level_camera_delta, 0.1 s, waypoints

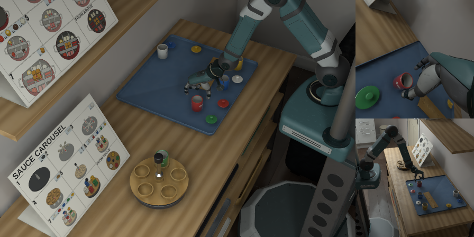R 83 1389 1449, 2 100 9, -96 0 28, 49, tips 15 3 124, 15 90 126, 7 43 74. Base. Camera 1473, 0 73 69, 100 0 0

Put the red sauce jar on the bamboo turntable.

R500507500500500500495t500505500i500496500m500500500 B500500500
